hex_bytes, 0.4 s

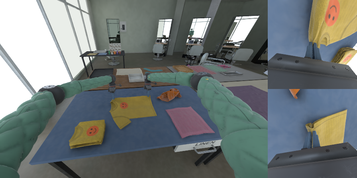R 159 615 789, 5 92 -38, 11 -38 -92, 5. L -218 615 743, 5 92 -38, 11 -39 -92, 3. Base. Head -7 33. Camera 1478, 0 55 83, 100 0 0

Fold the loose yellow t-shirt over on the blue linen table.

80361786F78281080DF0B80D6198707897FD7FAFFF800800800800800
